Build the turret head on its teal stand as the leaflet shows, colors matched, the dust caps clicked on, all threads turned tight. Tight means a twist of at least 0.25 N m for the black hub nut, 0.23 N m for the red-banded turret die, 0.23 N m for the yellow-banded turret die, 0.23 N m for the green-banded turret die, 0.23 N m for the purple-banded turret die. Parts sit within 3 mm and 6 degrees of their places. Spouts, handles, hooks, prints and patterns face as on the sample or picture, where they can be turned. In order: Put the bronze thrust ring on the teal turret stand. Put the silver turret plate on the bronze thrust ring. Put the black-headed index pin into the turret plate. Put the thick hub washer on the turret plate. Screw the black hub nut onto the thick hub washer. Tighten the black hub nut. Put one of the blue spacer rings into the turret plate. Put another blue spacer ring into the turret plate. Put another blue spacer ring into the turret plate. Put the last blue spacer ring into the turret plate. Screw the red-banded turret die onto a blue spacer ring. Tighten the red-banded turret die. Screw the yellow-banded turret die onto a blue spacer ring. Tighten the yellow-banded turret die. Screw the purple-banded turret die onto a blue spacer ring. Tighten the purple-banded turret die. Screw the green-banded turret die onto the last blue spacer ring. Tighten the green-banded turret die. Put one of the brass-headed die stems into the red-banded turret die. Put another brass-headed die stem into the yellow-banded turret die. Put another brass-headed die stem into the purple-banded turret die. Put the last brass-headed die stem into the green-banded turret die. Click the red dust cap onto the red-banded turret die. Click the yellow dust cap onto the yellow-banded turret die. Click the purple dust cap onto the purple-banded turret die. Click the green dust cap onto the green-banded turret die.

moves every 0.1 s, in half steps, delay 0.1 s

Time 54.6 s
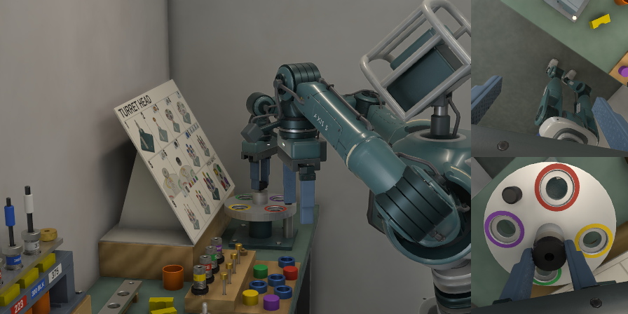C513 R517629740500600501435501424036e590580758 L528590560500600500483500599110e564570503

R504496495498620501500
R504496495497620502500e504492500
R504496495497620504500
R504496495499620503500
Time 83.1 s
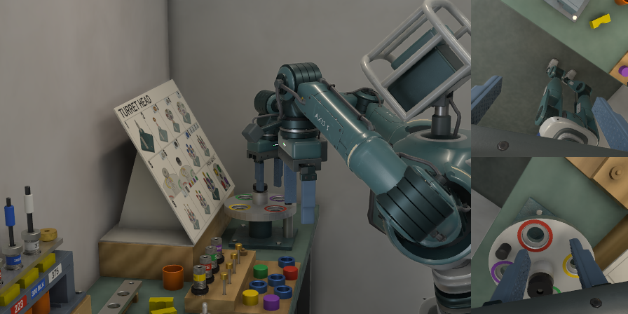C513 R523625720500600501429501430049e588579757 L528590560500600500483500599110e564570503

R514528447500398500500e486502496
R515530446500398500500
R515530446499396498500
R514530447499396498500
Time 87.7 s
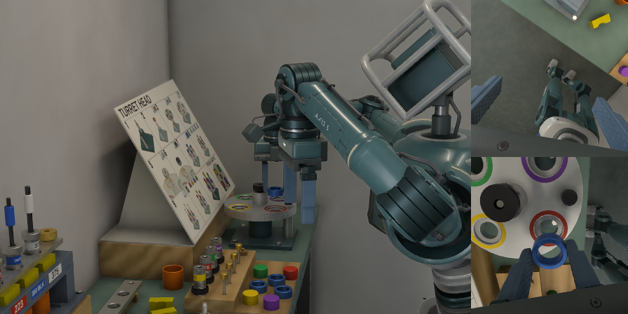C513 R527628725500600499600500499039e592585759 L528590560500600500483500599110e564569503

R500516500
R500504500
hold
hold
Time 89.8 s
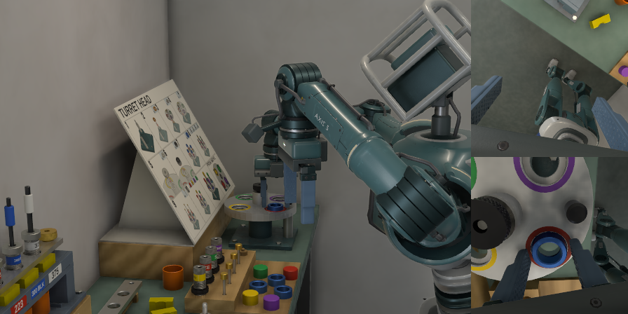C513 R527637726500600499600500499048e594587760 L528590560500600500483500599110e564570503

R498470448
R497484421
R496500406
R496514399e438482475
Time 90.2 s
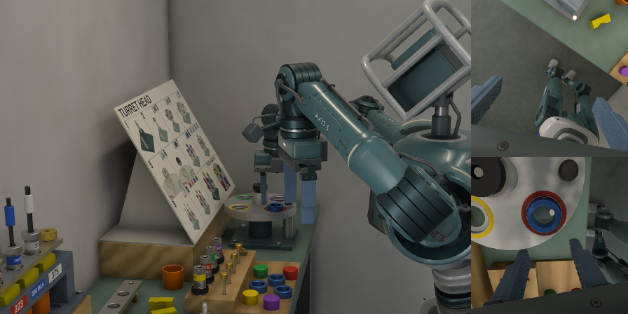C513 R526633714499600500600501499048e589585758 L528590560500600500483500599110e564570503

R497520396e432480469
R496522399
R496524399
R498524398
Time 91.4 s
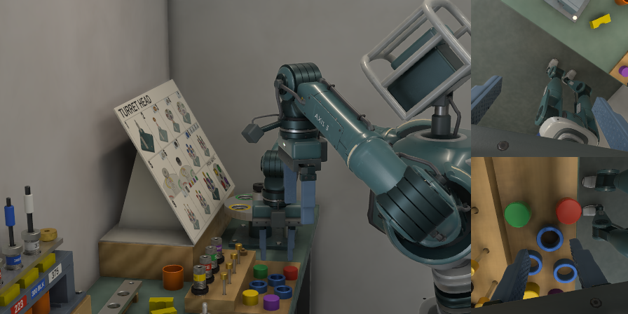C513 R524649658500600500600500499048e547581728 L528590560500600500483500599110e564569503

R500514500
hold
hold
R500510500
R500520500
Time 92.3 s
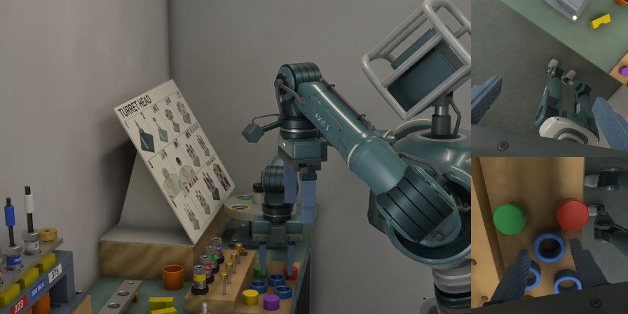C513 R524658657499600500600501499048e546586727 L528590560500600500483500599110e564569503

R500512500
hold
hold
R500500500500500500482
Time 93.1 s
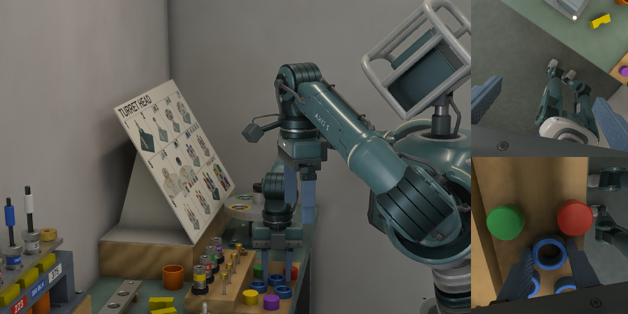C513 R524661657499600500600501499039e545588727 L528590560500600500483500599110e564569503

R500482500
R499466503
R495446516
R491432533e527462528
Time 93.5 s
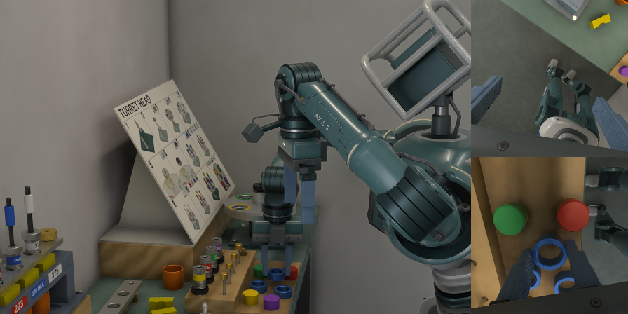C513 R524656658499600500600501499039e546586728 L528590560500600500483500599110e564569503

R481440561e541468544
R476454584
R473466595
R471468596
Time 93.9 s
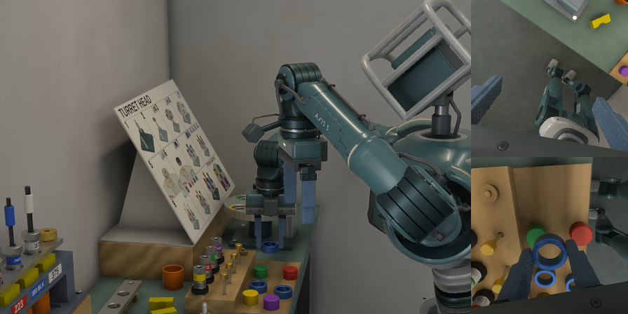C513 R520644672499600499600501499039e554581736 L528590560500600500483500599110e564569503

R471468596
R471468596
R471468596
R473468595
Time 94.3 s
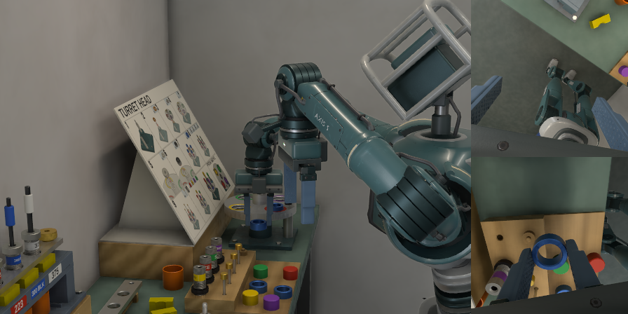C513 R514637692500600499600500499039e565581746 L528590560500600500483500599110e564569503

R473466595
R473466595e529494516
R471466596e525490511
R472470594
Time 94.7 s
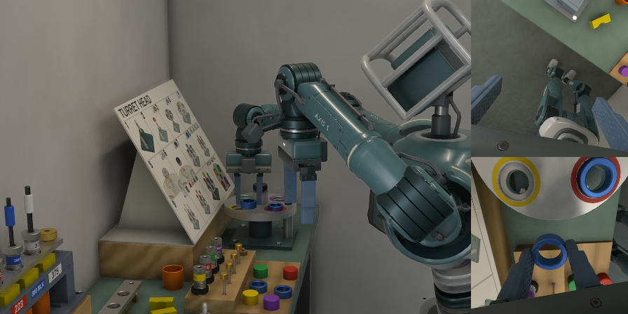C513 R509630712500600499600500499039e572581751 L528590560500600500483500599110e564569503

R475482585
R480500571
R488520544
R495530516
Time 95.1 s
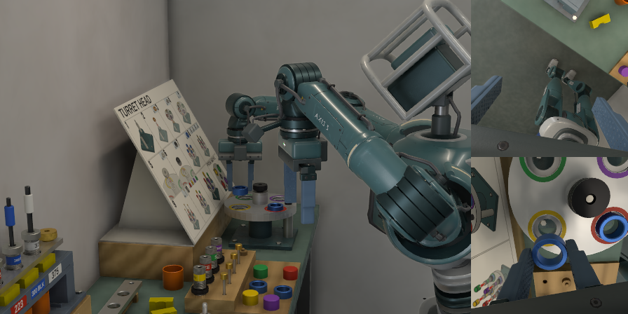C513 R504628729500600499600500499039e575581752 L528590560500600500483500599110e564569503

R499522503
hold
hold
hold
R501512502
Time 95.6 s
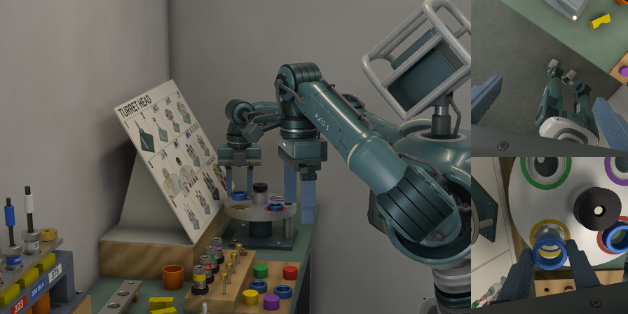C513 R504632730499600499600501499039e575583753 L528590560500600500483500599110e564569503

R501524502
R501528502
R501524502
R501520502
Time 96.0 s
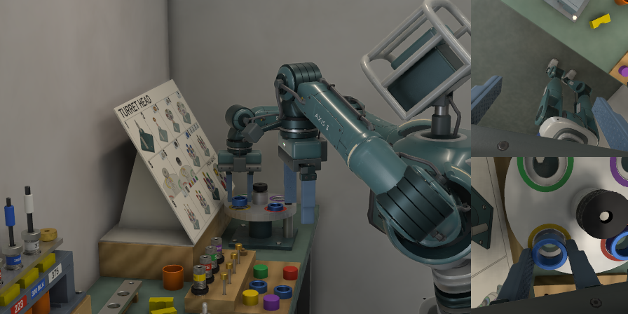C513 R504636730500600499600500499039e575584753 L528590560500600500483500599110e564569503

R500516500
hold
R500504500
hold
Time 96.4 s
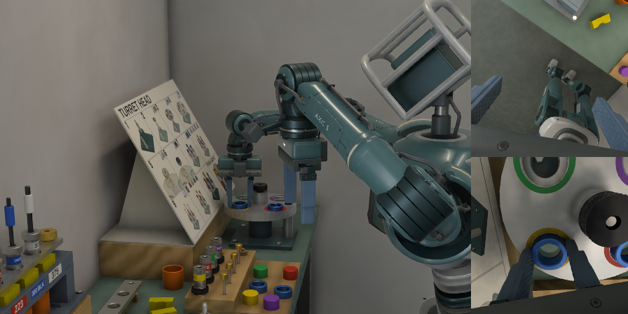C513 R504639730499600499600501499039e575585753 L528590560500600500483500599110e564569503

hold
R500500500500500500510
R500500500500500500509
hold
hold
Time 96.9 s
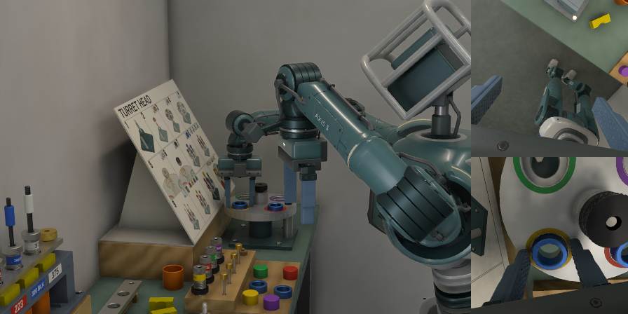C513 R504639730499600499600501499048e575585753 L528590560500600500483500599110e564569503

R500496500
R501482497
R501468490500498500500
R504468461500488500500
R508476429500480500500e484482488
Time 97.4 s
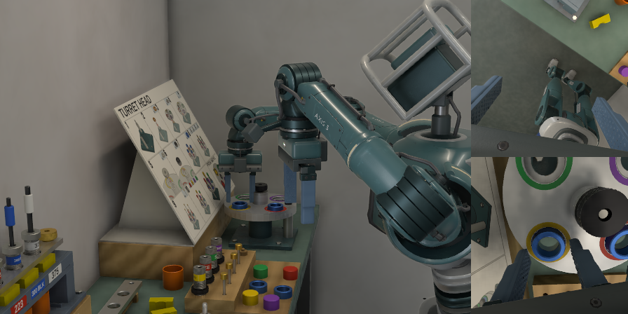C513 R504635729499600499600501501048e575584753 L528590560500600500483500599110e564569503

R511492405500474500500e474484482
R511506397500474500500e468490479
R514514394500472500500e460494474
R514516394499472498500
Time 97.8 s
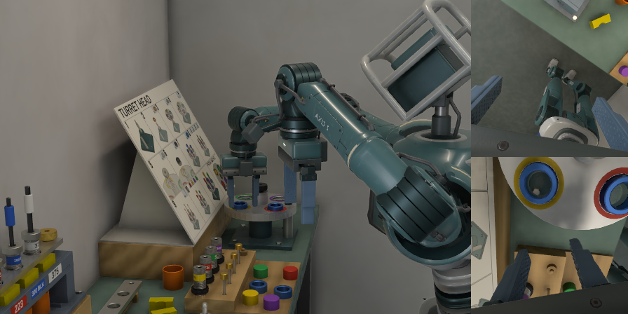C513 R506634709499600499598501519048e571581750 L528590560500600500483500599110e564570503

R514516394499472498500
R514514394500472500500
R514514394498472501500
R514514394498470501500e448492449
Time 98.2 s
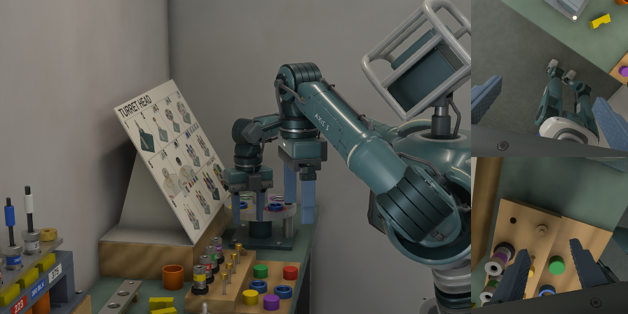C513 R509637687500600500592500539048e561581743 L528590560500600500483500599110e564569503

R512514395500472500500
R512514395500472500500
R512518395499472498500
R512524399499472498500
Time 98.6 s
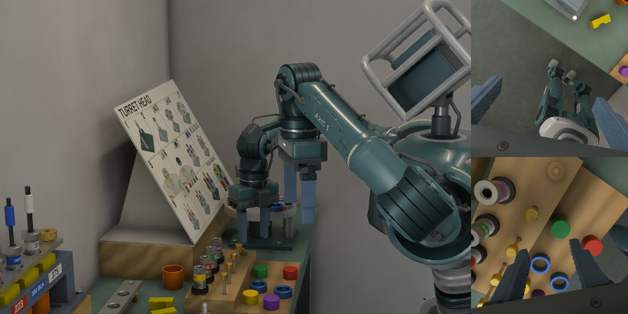C513 R512640664500600500582500557048e550580731 L528590560500600500483500599110e564569503

R510536416498478501500
R506546442498484501500
R503548469
R501540490500496500500
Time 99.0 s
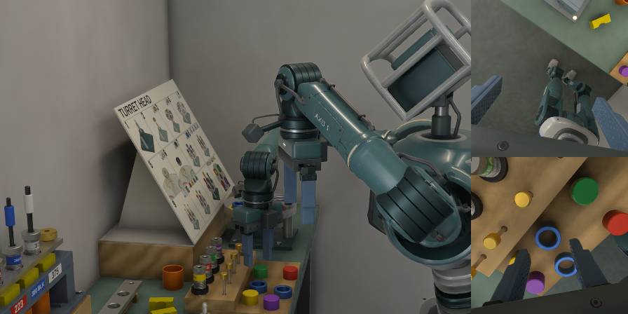C513 R513648648500600499573500569048e541583719 L528590560500600500483500599110e564570503

R500524500
hold
hold
hold
R500510500
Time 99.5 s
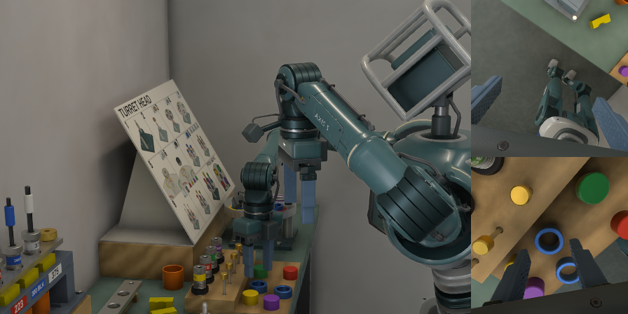C513 R514652648500600499572500569048e540586717 L528590560500600500483500599110e564570503

R500520500
R500530500500502500500
R500532500
R500528500e497506495
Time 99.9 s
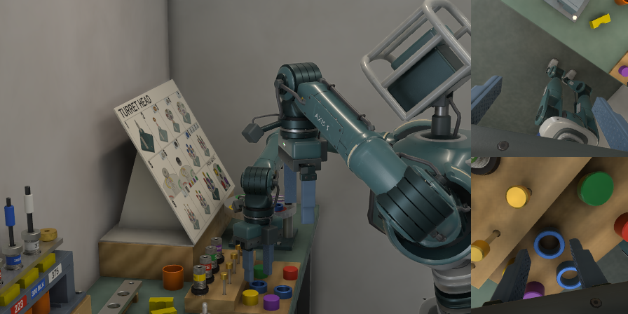C513 R514656648500600499572500569048e540588717 L528590560500600500483500599110e564570503

R500522500
hold
R500504500
hold
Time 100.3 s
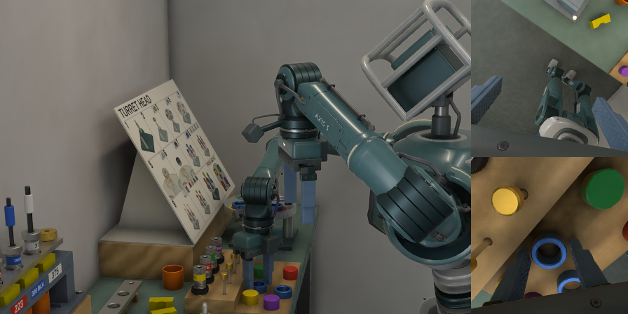C513 R514660648500600499573500569048e539589716 L528590560500600500483500599110e564570503

hold
R500500500500500500482
hold
hold
hold
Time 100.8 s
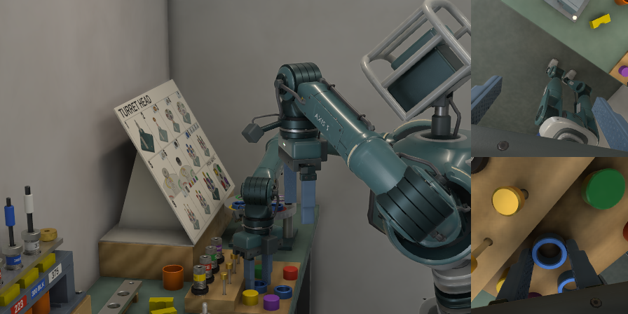C513 R513660648500600499573500569040e539589716 L528590560500600500483500599110e564570503

R500490500
R500474500
R501452511
R506434527
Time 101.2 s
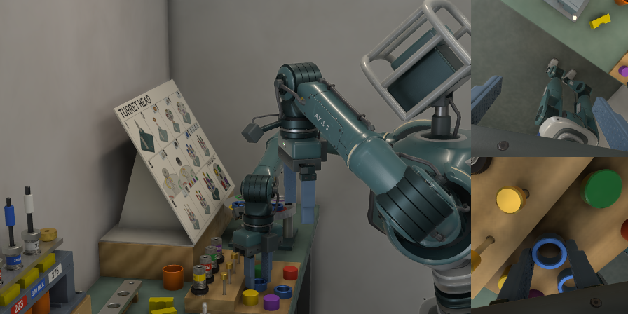C513 R513658648500600499573500569039e539588717 L528590560500600500483500599110e564570503

R509432552
R512446578
R516460594
R517464600
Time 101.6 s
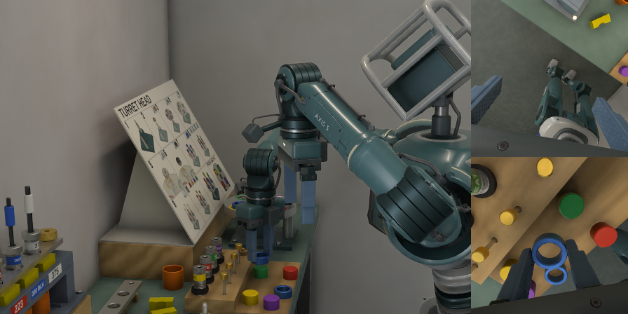C513 R515645658500600499573501569039e546582726 L528590560500600500483500599110e564570503

R517464600
R516462601
R516462599e573492560
R516464599e572492551
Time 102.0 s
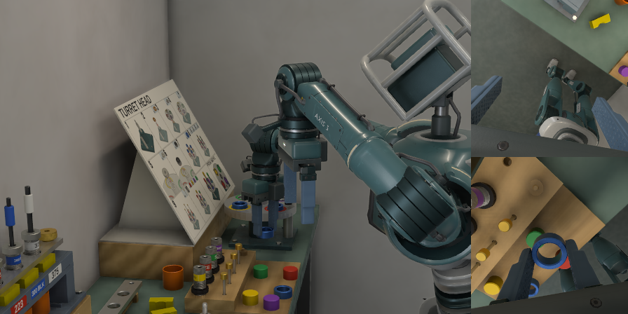C513 R519638679500600499573501569039e560581742 L528590560500600500483500599110e564570503

R517464600e575498547
R517464600e574504541
R516464601
R516464601
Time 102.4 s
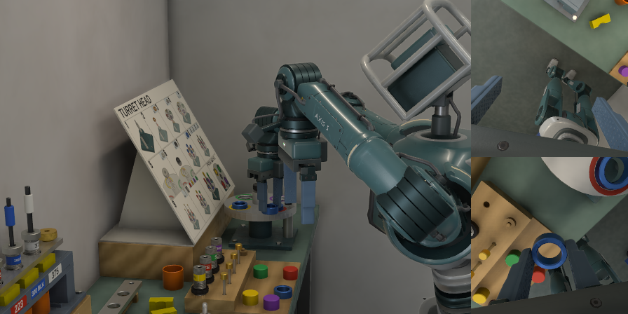C513 R523630700500600499572501569039e576581753 L528590560500600500483500599110e564570503

R516466599
R516466601
R517472603
R518480605
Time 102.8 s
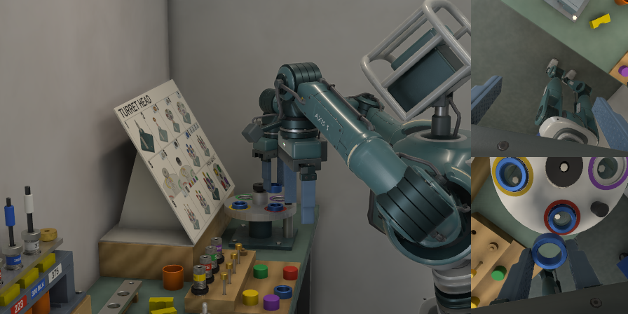C513 R526623721500600499572501569039e589583758 L528590560500600500483500599110e564570503

R517490603
R515500597e539510508
R511520576e531510506
R507544544e525512504
